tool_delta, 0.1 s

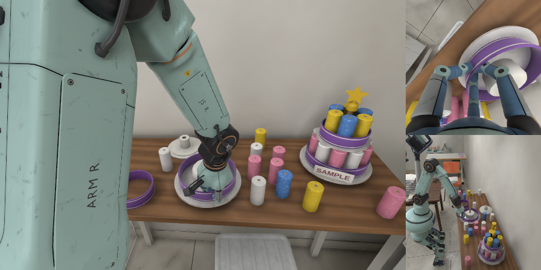R -1 499 445, -5 97 22, -22 -23 95, 0, tips 0 -10 144, 6 4 143, -6 5 143. Base. Camera 559, -4 55 84, 100 7 0

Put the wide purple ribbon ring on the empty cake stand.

R500500500500500500499t500498500i501501500m499501500 B500500500
